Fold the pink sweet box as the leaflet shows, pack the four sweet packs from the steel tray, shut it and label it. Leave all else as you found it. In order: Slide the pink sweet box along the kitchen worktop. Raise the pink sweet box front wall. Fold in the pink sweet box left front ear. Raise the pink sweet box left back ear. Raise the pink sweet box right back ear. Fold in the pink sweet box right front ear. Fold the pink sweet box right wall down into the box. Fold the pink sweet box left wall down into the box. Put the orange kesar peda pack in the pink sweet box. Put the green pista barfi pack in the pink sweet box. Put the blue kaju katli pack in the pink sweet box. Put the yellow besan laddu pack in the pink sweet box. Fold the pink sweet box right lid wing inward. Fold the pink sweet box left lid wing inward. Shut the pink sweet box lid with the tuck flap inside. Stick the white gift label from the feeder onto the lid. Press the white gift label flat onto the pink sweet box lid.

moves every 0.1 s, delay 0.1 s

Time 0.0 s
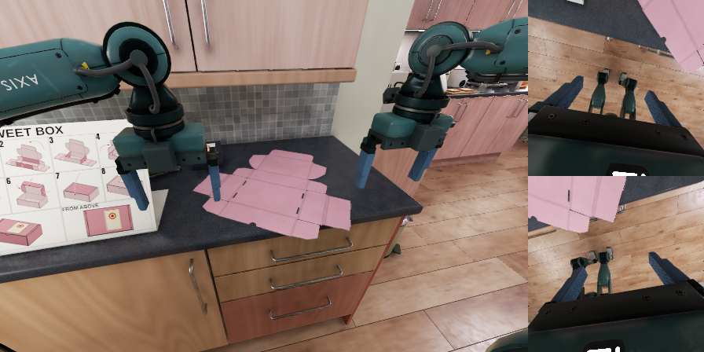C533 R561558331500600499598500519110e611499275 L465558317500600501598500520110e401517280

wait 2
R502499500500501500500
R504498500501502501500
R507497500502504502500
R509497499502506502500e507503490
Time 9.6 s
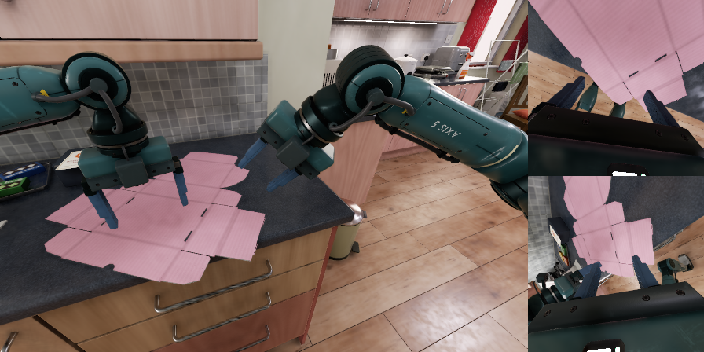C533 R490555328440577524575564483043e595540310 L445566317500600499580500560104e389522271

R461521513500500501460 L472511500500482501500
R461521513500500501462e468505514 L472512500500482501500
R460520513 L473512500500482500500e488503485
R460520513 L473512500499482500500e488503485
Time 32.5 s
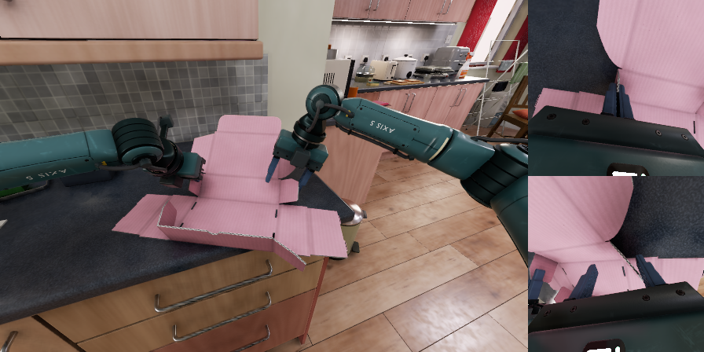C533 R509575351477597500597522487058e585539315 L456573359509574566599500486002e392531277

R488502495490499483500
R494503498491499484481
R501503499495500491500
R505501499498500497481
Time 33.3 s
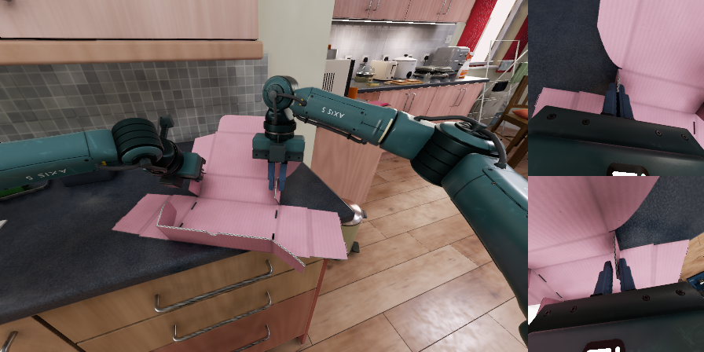C533 R509576349499599488599500487013e573536318 L456573359509574566599500486002e392531277

R504500500
hold
R500501500
hold
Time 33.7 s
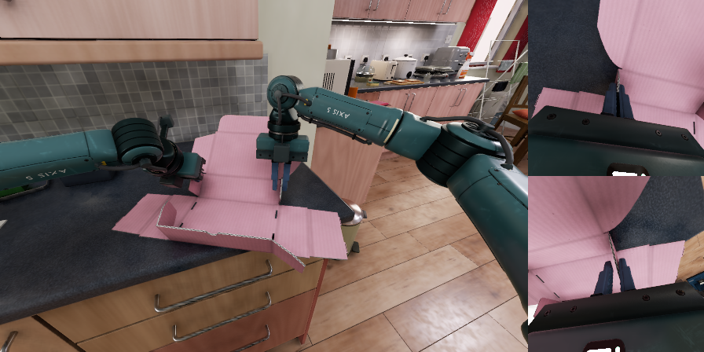C533 R510576349499599488599500487013e575536318 L456573359509574566599500486002e392531277

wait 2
R500500501500500500495
hold
R500500500
R500500500500500500497
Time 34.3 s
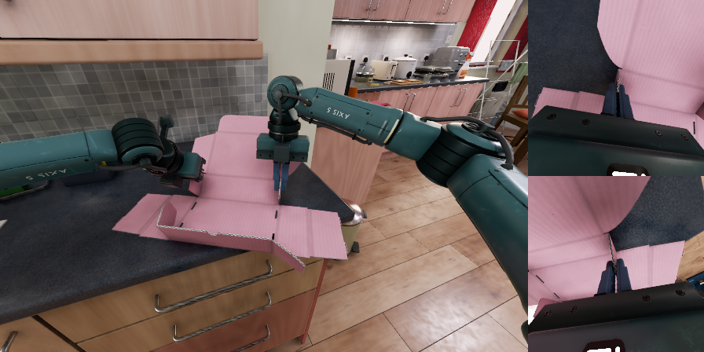C533 R510576349499599488599500487005e575536318 L456573359509574566599500486002e392531277

hold
hold
L500503500500500500536
R500500500500500500497 L499502499500499500500
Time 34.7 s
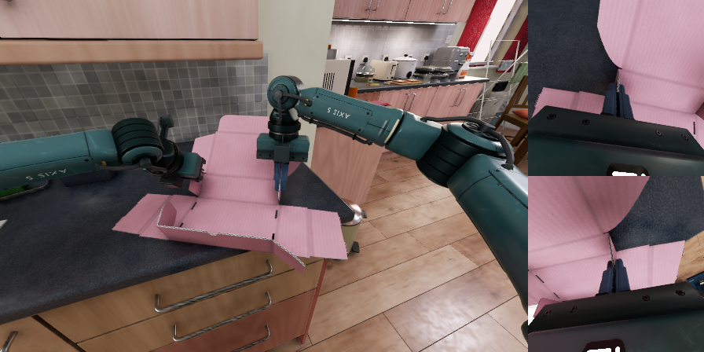C533 R510576349498599487599500487002e575536318 L456574359509574566599501486012e392531277

R500500499502500500500 L498500498
R499501498506500499500 L499499496
R499502496510500498500 L499499494
R499503494515500497500 L499500493499500500500
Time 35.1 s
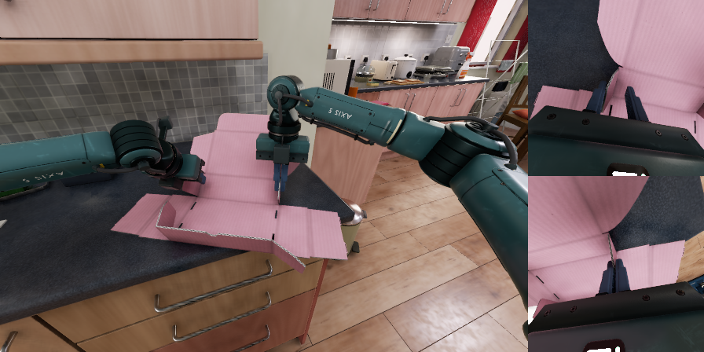C533 R510576347500600497599500487002e576535317 L455574357509574566599500487038e391531276

R499504492518500497500 L498502491
R499505491519499496500 L499503489
R499506492518499496500 L498504489
R499508492518500496500 L498504489499500500500
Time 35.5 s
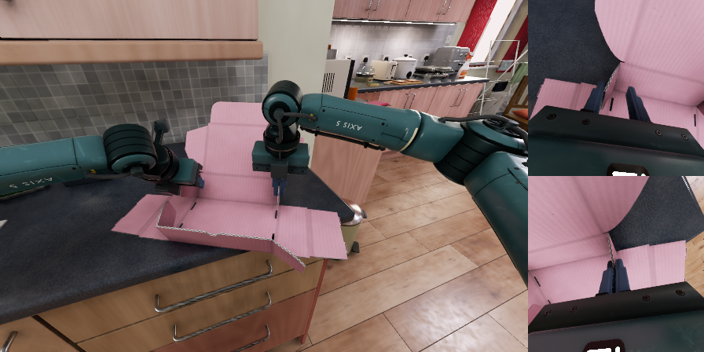C533 R509577344504597525599499487002e580533316 L454575353509575566599500487038e389531274

R499509492518500496500 L498505489
R499510492518499496500 L499506489499500500500
R499512492517499496500e495497501 L499507489499500500500
R499513493516499496500 L498507488499500500500
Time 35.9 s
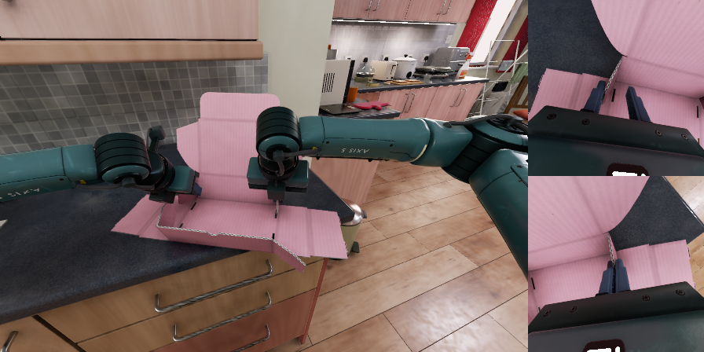C533 R509578341508586550599499487002e580532316 L454577348509576565599500487038e386532272

R499514493516499496500 L498508488499500500500
R499515494516499495500 L498509489
R500514495511499496500 L499507492499500500500
R500511498504499497500 L499503496
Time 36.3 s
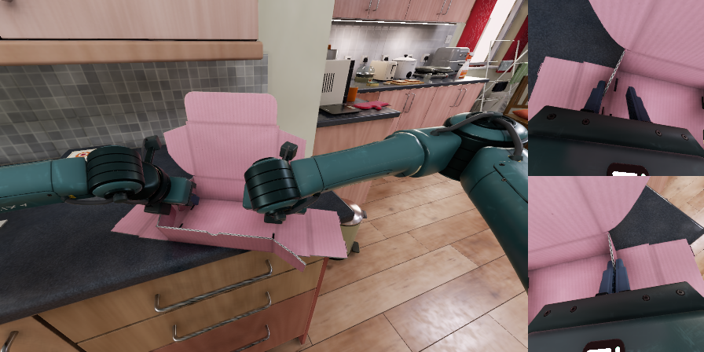C533 R508581339511569571599498487002e575532318 L453580343509576564599500487038e384533270

hold
hold
R500507500497500499500 L500501501
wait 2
L500501501500500500474
hold
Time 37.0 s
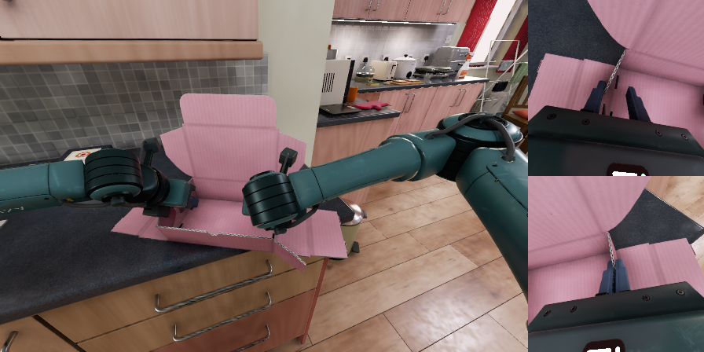C533 R508581339511569571599498487002e575532318 L453580343509576564599500487038e384533270

hold
hold
hold
hold
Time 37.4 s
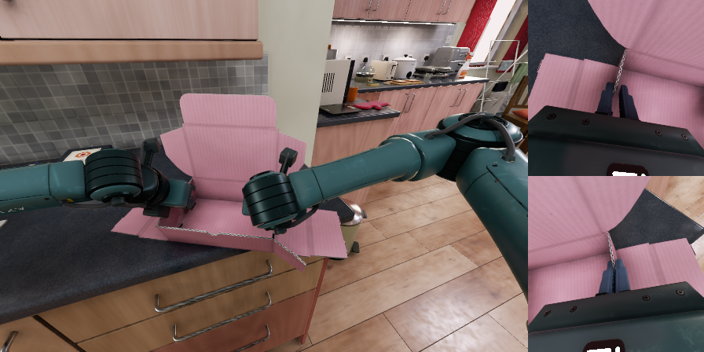C533 R508581339511569571599498487002e575532318 L453580343509576564599500487012e384533270

L500501499
L498503495
L497505494
L498508497
L500508500
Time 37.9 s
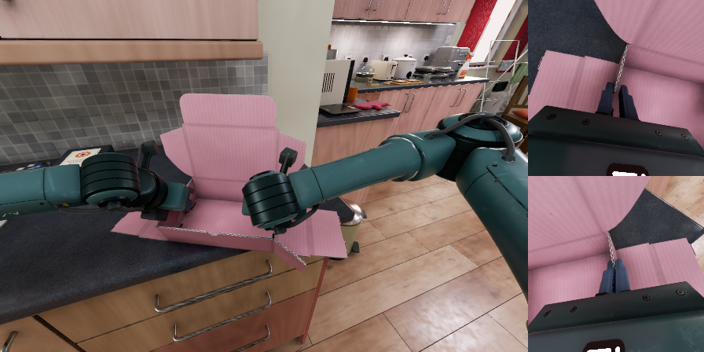C533 R508581339511569571599498487002e575532318 L452581341509576564599500487012e383534269

L500506503
L501504505
L501505508
L501505510
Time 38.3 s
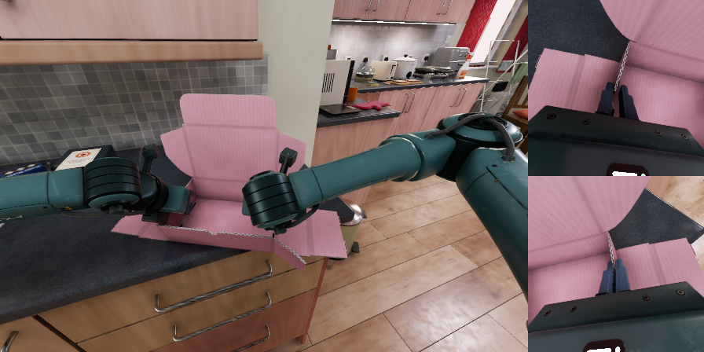C533 R508581339511569571599498487002e575532318 L453583343509576564599500487012e384535270

L501505510500500500500
L501505508
hold
hold
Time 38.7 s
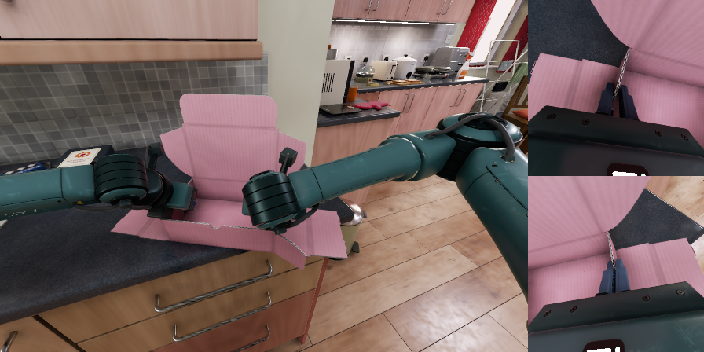C533 R508581339511569571599498487002e575532318 L453584346509577564599500487012e385535271

L500502501
L500502501500500500488
hold
L500503501
L500503501
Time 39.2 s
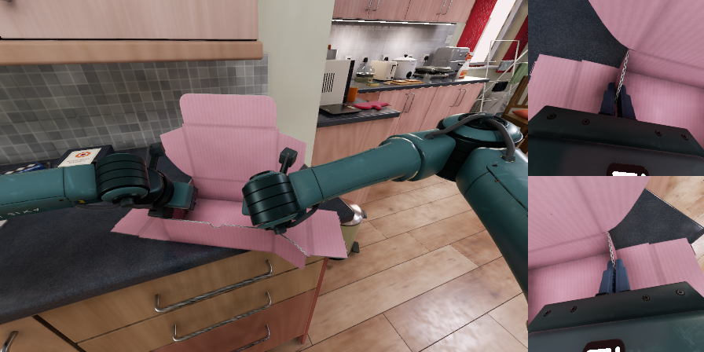C533 R508581339511569571599498487002e575532318 L453584346509577563599500486003e385535271

hold
hold
R499506506497496498500 L498503501501497500500
R497504513497493498500 L497503500501493500500
R495504524498487498500 L496503500501487500500
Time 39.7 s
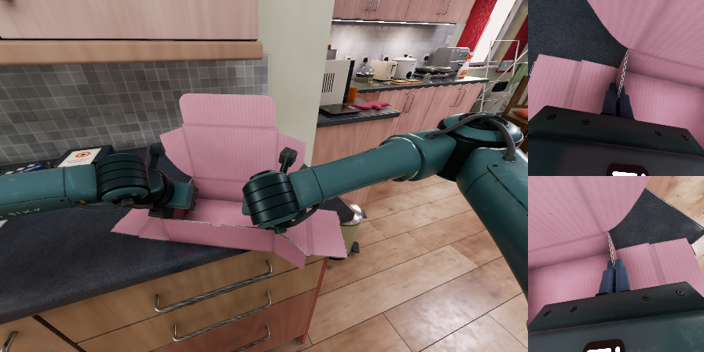C533 R508581341508570571600498491002e576532317 L453584346505577564600500491002e386535272

R493504532498482498500 L496503499500483500500e510495510
R492503535498480498500 L496503498500481500500e512496512
R491503534499480499500 L496503497500482500500
R492503526499484499500 L496503498500486500500
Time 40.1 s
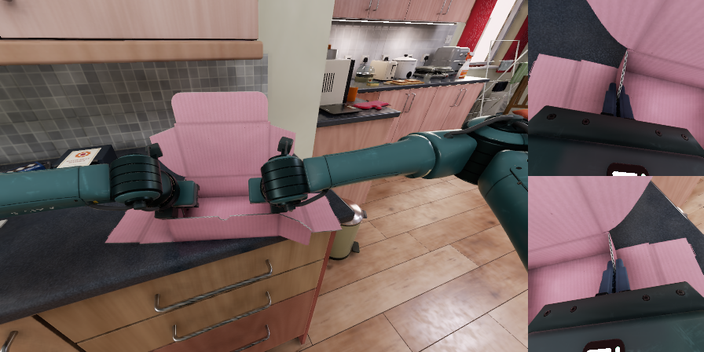C533 R505581354489570570598497517002e585533314 L450584345488577563598500518002e390534276

R495503518499490498500 L498503499500491500500
R498503509499495498500 L499503500501495500500
L499503500
hold
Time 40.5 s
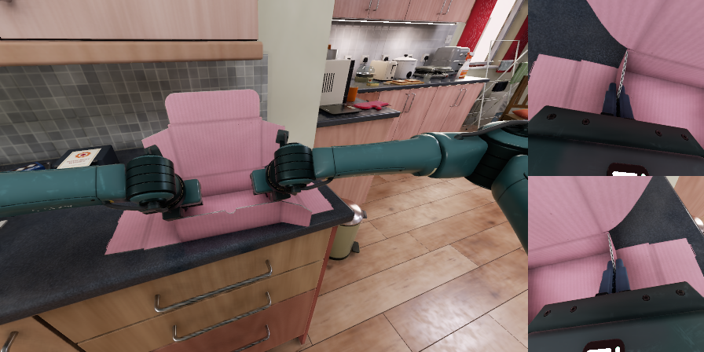C533 R503581359482570569596498527002e587534313 L450584344483577562596500527002e392533278

R500503501
R500503501499500498536
R500501501 L500504500500500502500
R500498501 L500504500499500504500
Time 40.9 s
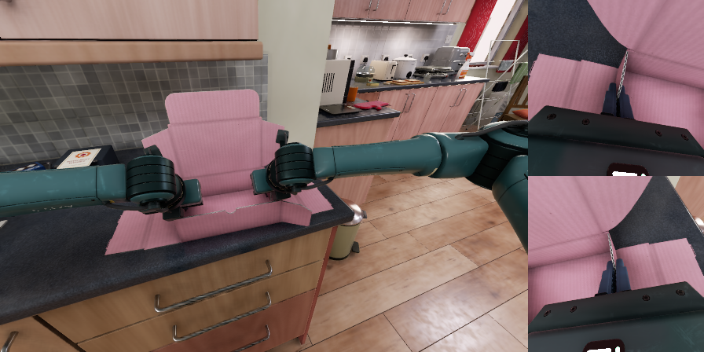C533 R503582359483571568596497527017e587534313 L450584344483577562596500527002e392533278

R498497500498500499500 L500505500
R496499499495500499500
R491500498491501499500
R487500497487501498500
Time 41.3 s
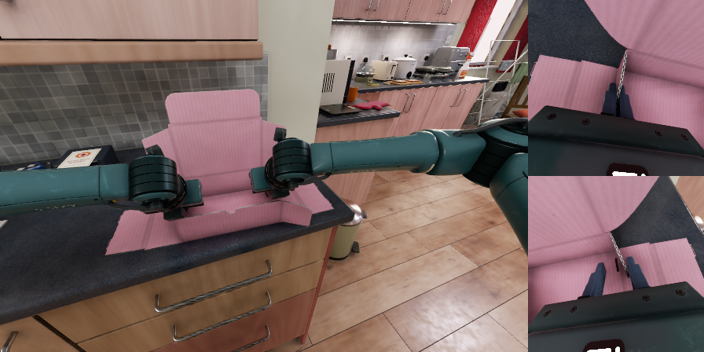C533 R502581358484575565596497527038e584532314 L450584344482577562596502526002e393533278

R485499497486501498500
R484499498487500499500
R479500500492500500500
R475500503496500500500
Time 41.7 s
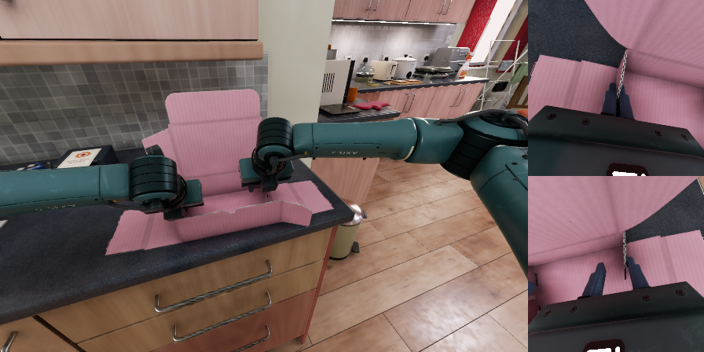C533 R494581357487586549597500526039e576531317 L450584344482577562596502527002e393533279

R477501505
R484500505
R494497498
R502493488
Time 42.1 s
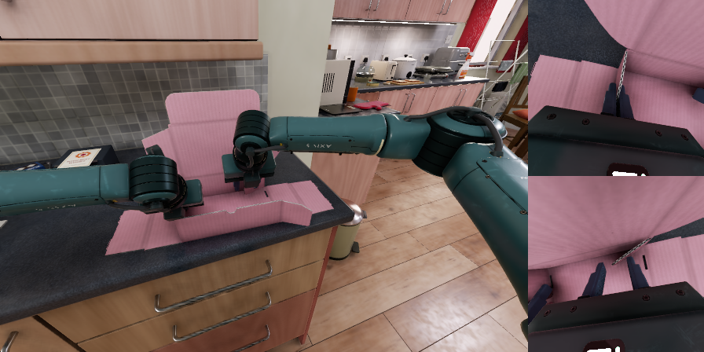C533 R487580358487587548597500526038e569530318 L450584344482577562596502527002e393533279

R510486482
R514481479500500500462
R520477479498500500500
R524478479496500500500
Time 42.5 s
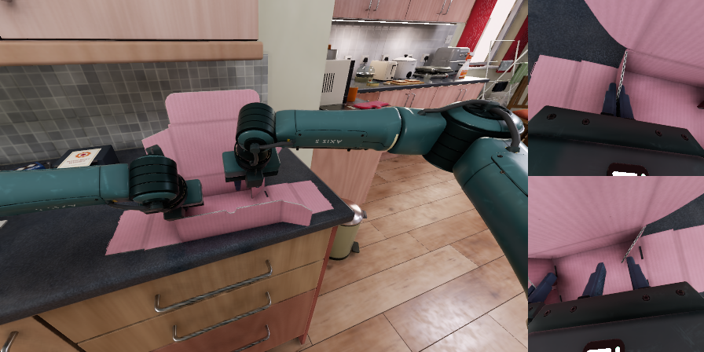C533 R492574350487587548596500526034e575526316 L450584344482577562596502527002e393533279

R524485478491499501500
R522495476487498502500
R521501474483498503500
R523502471481499503500
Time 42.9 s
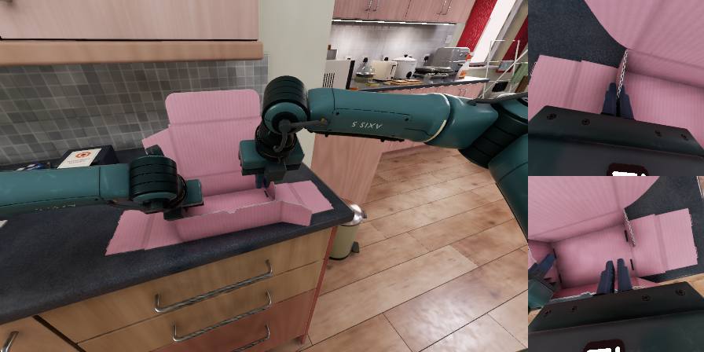C533 R502568341484592535596506527000e586526312 L450584344482577562596502527002e393533279

R524501470481498503500
R523501471481498503500
R520505476484498502500e521506489
R517510483489499501500
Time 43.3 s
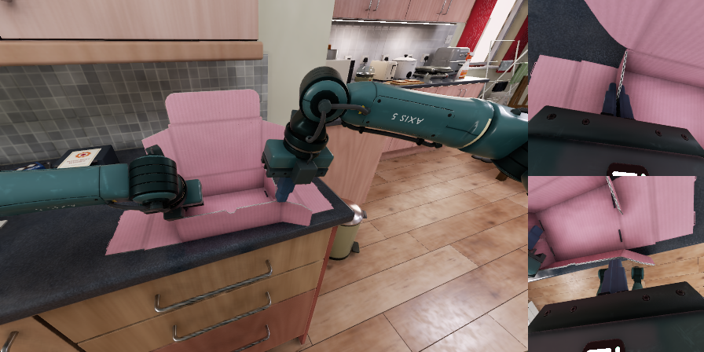C533 R511569328479597509595518526000e596529308 L450584344482577562596502526002e393533279

R517522490494500500500
R517531496497500500500
R514528504
R510518513
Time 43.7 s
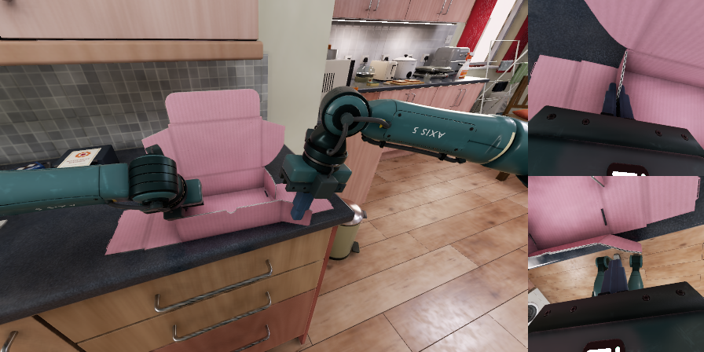C533 R518578324478598501594521526000e603535304 L450584344482577562596502526002e393533278

R506509527
R501503538
R490502540
R480500536
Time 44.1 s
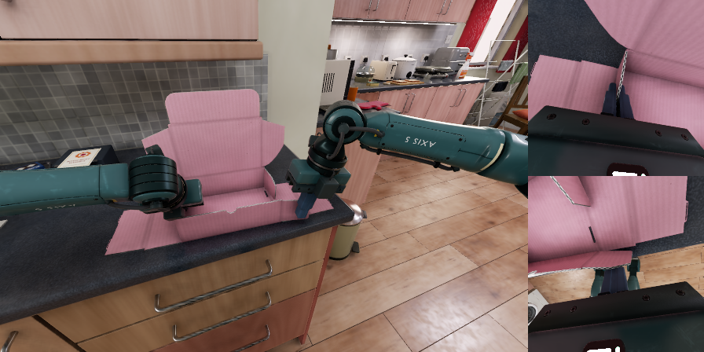C533 R520582336478598501594521525000e599537307 L450584344482577562596502527002e393533279

R469499525e469495518
R463499513e467495517
R462500498e471494513
R466500486e478496509
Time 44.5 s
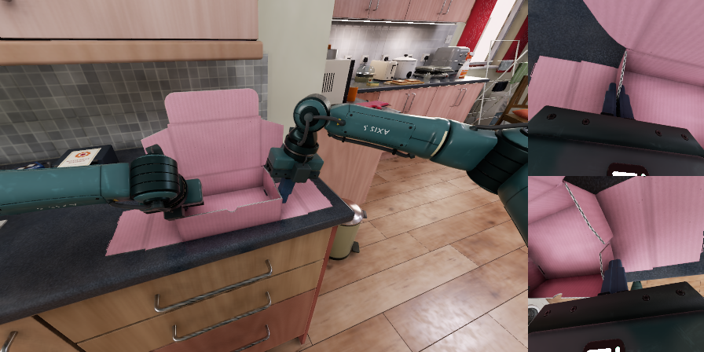C533 R505581344479598501595520526000e586535314 L450584344481577561596502527002e393533279

R476500481
R485500484
R493497497
R498491509
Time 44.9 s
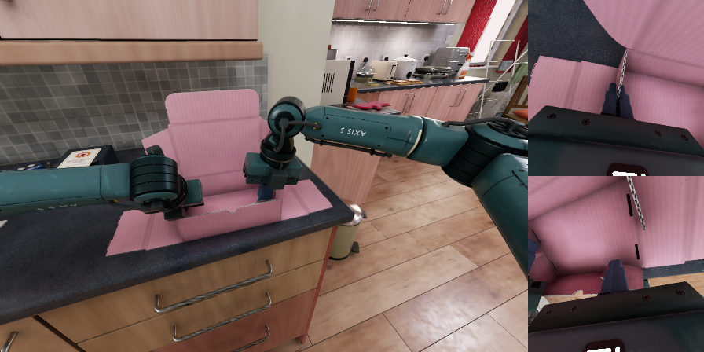C533 R498581338479598501595520526000e581534316 L450584344481577561596502527002e393533279

R503482516
R506475517
R510474516500501501500
R514477513500502503500
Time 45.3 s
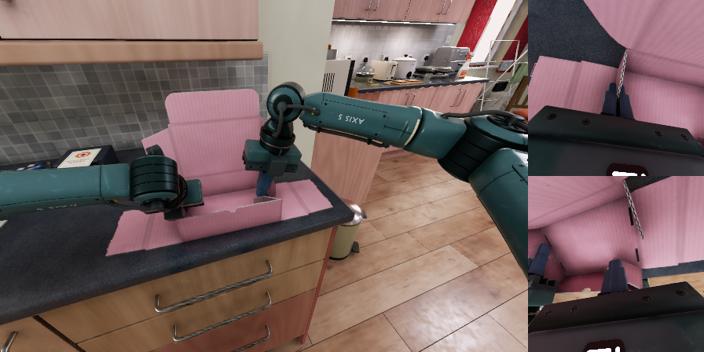C533 R499573344478598501594521525000e580531316 L450584344481577561596502527002e393533279

R524485513500504506500
R534492513499506509500
R542497515499507511500
R546497517499508512500
